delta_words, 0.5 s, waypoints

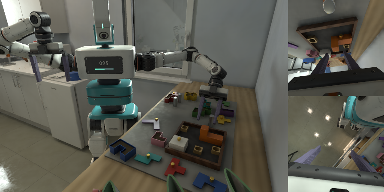R -435 233 791, 0 100 0, 100 0 0, 128. L 290 417 709, -36 71 -61, 86 0 -50, 62. Base. Camera 537, 0 38 92, 100 1 0

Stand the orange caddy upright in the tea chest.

R right 0 L left 5 down 47 near 7 ccw 1 close 12 B500500500
